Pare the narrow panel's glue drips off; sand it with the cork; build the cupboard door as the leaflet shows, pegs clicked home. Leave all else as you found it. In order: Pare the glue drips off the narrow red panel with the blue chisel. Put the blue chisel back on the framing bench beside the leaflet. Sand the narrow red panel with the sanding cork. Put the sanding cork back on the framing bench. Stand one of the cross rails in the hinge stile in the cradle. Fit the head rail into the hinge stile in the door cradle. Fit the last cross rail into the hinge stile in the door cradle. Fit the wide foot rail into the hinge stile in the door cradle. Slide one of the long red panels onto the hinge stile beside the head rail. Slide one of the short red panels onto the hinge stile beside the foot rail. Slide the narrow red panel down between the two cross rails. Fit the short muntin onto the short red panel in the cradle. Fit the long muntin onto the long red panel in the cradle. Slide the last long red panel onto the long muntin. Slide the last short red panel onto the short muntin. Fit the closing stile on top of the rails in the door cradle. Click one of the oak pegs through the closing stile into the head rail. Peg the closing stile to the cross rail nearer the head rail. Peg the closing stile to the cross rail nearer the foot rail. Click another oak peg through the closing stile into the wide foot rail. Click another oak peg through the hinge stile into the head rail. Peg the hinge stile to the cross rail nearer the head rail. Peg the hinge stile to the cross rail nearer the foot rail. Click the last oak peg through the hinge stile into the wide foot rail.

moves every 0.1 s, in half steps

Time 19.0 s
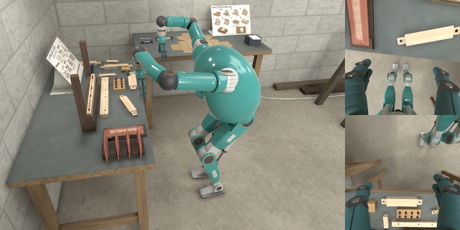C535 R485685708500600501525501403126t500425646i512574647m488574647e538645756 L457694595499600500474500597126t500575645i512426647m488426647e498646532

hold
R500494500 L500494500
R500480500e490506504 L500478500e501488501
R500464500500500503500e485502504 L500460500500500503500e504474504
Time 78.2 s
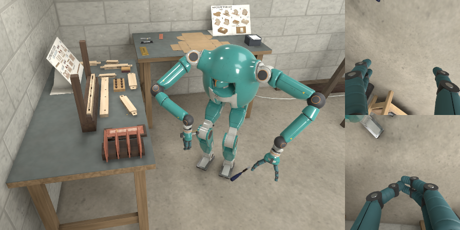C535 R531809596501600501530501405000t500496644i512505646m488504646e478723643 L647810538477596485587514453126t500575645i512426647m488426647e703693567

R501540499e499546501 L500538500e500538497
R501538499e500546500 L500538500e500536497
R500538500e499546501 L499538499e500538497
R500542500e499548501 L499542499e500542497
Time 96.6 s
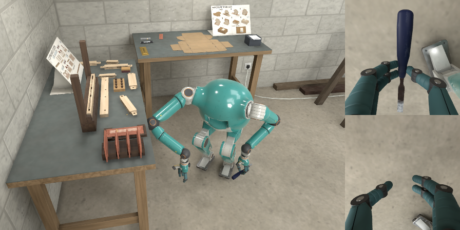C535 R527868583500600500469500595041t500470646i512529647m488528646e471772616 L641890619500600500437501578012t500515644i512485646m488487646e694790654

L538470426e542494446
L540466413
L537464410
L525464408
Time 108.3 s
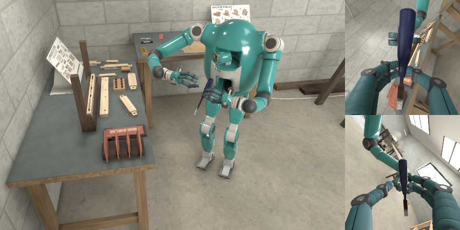C535 R536672577588501452478413456039t500472645i512527647m488528646e474678679 L546680558411499546522586545012t500515645i512486646m488487646e637706590

R539498477499506504500t500499500i500501500 L500498500
R539496477499506504500t500499500i500501500
R538498478499506504500
R531500483500504503500
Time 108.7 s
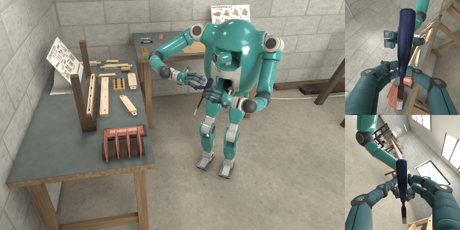C535 R545671572586503449478412458039t500471645i512528647m488528646e475678674 L546679558411499546522587545012t500515645i512486646m488487646e637706590

R525502485
R522500485
R521502487
R520502488e503494483
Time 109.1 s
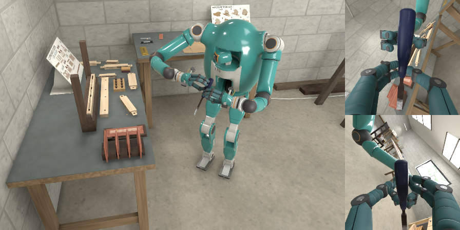C535 R550672569586503449478412458039t500471645i512528647m488528646e476679670 L546679558411499546522587545012t500515645i512486646m488487646e637706590

R518500490
R511500494
hold
hold
hold
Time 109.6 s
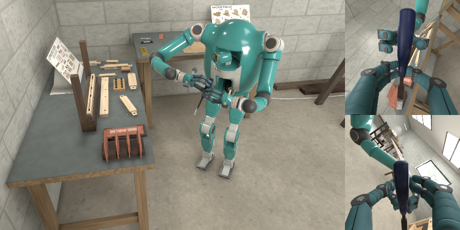C535 R552672568586503449478412458039t500471645i512528647m488528646e476678668 L546680558411499546522587545012t500515645i512486646m488487646e637706590

R496500501500498500500t500502500i500498500m500499500
R493500504499496499500t500507499i500495499m500495499
R492500506499494499500t500502500i500498500m500498500
R492500506499494499500t500507498i500494499m500494499
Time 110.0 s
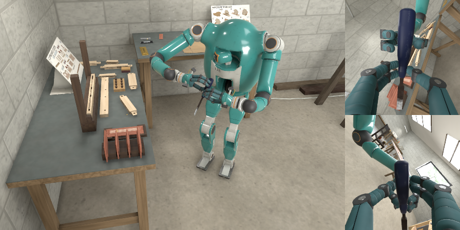C535 R550672569587503451479412458032t500475645i512525646m488525646e477679668 L546679558411499546522587545012t500515645i512486646m488487646e637706590

Rt500498501i500501501m500501501
hold
R500500500i500502500
Ri500501500m500501500
Rt500505500i500495500m500495500 Li500522490
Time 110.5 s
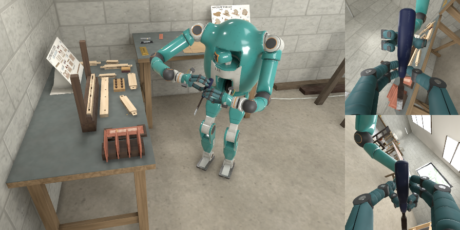C535 R550672569588502452479412458034t500474646i512525647m488525647e477679668 L546679558411499546522587545012t500515645i512486646m488487646e637706590

hold
Rt500506500i500495500m500495500
Rt500506500i500494500m500494500
Rt500501500i500499500m500495500
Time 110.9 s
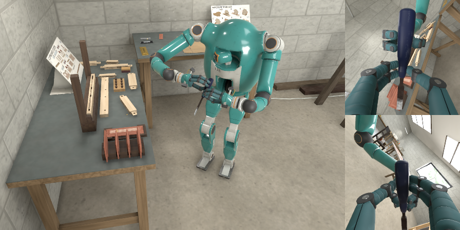C535 R550672569588502452479412458024t500479646i512521647m488520647e477679668 L546679558411499546522587545012t500515645i512486646m488487646e637706590

Rt500506498i500496499m500496499
Rt500517493i500487495m500489495
Rt500527488i500480492m500481492
Rt500529485i500477490m500478490
Rm500478491
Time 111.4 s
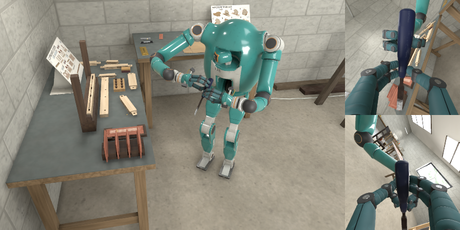C535 R550672569588502452479412458021t500481645i512520646m488519646e477679668 L546679558411499546522587545012t500515645i512486646m488487646e637706590

hold
R500500500
Rt500527486
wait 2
Lt500487495i500511495m500510496
Lt500501500i500501500m500501500
Lt500501500i500499500m500499500
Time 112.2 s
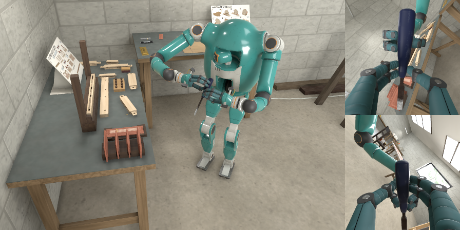C535 R550672569588502452479412458021t500481645i512520646m488519646e477679668 L546679558411499546522587545014t500517645i512485646m488486646e637706590

Lt500502500i500497500m500497500
Lt500502500i500496500m500496500
Lt500508500i500492500m500490500
Lt500511500i500490500m500489500
Lt500508500m500491500
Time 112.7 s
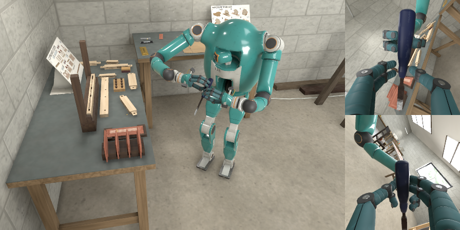C535 R550672569588502452479412458021t500482645i512520646m488519646e477679668 L546679558411499546522586545031t500525645i512477646m488477646e637706590

Li500495500
hold
hold
Lm500499500
L507500496
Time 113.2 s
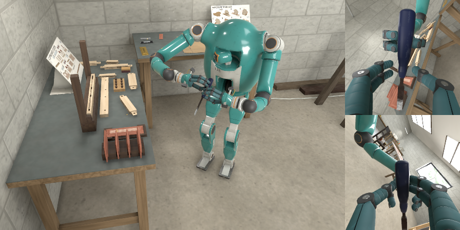C535 R550672569588502452479412458021t500482645i512520646m488519646e477679668 L547679558411499546522586545039t500529645i512473646m488472646e637706590

L520500491
L531502485
L538500481
L541500478
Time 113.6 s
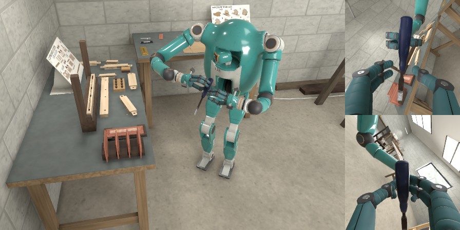C535 R550672569588502452479412458021t500481645i512520646m488519646e477679668 L554679554411499546522586545039t500529645i512473646m488472646e641706589

L541502478
L536502482
L532500484
L522498488
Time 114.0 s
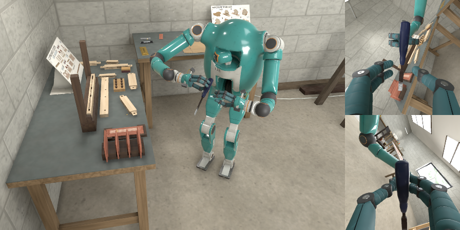C535 R550672569588502452479412458021t500482645i512520646m488519646e477679668 L561680550411499546522586545039t500529645i512473646m488472646e645705587

L510500496
hold
hold
hold
R509504503504500504500 L516500498496500493500
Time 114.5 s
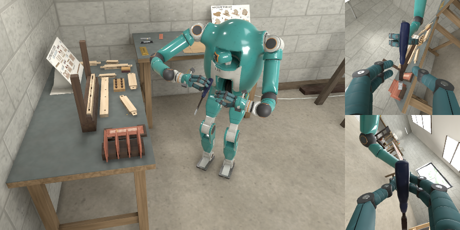C535 R550672569588502452479412458021t500482645i512520646m488519646e477679668 L562680550411499546522586545039t500529645i512473646m488472646e646705587

R520510505509498511500 L532502495491498486500
R533516509512496520500 L555502492488496478500
R543524513516496527500 L573504493485494472500
R554530516520496534500 L590506490482492464500e573484485
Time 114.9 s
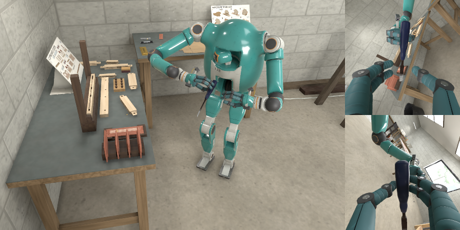C535 R557676571588518455492414449021t500482645i512520646m488519646e474670665 L573681548411517542535586538039t500529645i512473646m488472646e656703584

R562534516525496538500e483398439 L597506489480492458500e578474483
R565534516525496541500e499388424 L602506487478492457500e587462482
R565534516526496542500 L603504488478492457500e604446481
R568538519526496542500 L602508490478492457500e616432487
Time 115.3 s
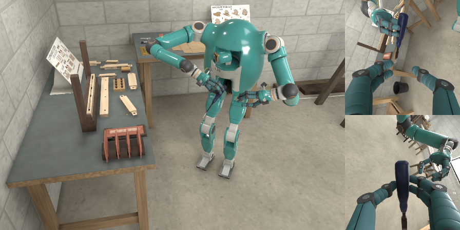C535 R572685575579551466518427434020t500482645i512520646m488519646e474648649 L596683545419551530559576528040t500529645i512473646m488472646e676695581

R570536517525496543500 L602508490478492457500e610426493
R570534514525498543500 L600506488478492457500e599420501
R571536516526498542500 L600508488478492457500e591418507
R572534514525498543500 L600506488478492457500e578422514
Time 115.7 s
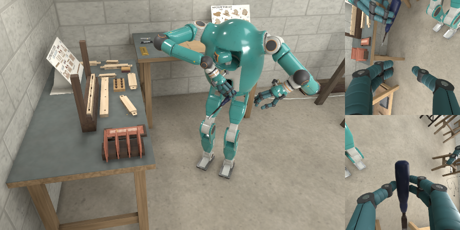C535 R589694580559579481541451423020t500482645i512520646m488519646e489634627 L619685541440579514579557521040t500529645i512473646m488472646e699677581

R572538517525498543500 L596508490480492458500e571420519
R572532514523498542500 L586504489481494462500e558426520
R571536516525498541500 L575508492484494468500
R562530513519498535500 L555504492488494478500
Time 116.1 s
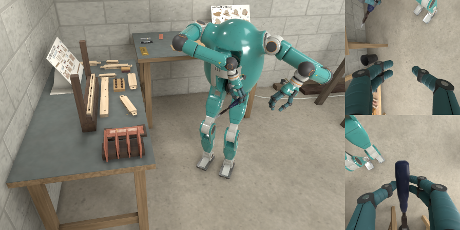C535 R604703584531595499554482418020t500482645i512520646m488519646e518629610 L639687539465593498592535520040t500529645i512473646m488472646e712663585

R553526512515498528500 L535504495493496485500
R537516508512498520500 L516500498
R523510505507498513500 L503500500499500496500
R511504503
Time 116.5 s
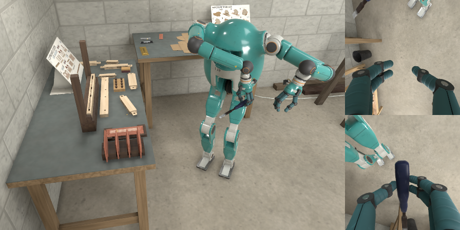C535 R612708587514599509557499418020t500482645i512520646m488519646e536630606 L645688538472596494594529520040t500529645i512473646m488472646e714661586

L500500500
R500498500500500500500t500526487i500477490m500477490
hold
hold
R500500500
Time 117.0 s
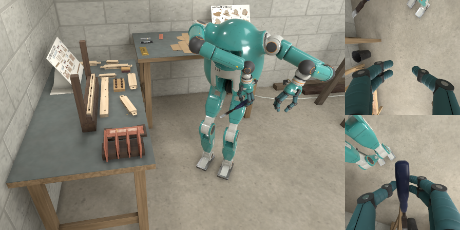C535 R613708587513599509557500418020t500482645i512520646m488519646e537630605 L645688538472596494594529520040t500529645i512473646m488472646e714660586

B505497497
B512493492
B520488487
B529483481
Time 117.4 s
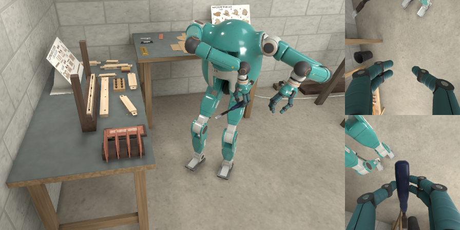C535 R604708583514599509555500416020t500482645i512520646m488519646e530630604 L635688533472596495594529517040t500529645i512473646m488472646e707661581

B536478476
B542474472
B547471469
B551469467
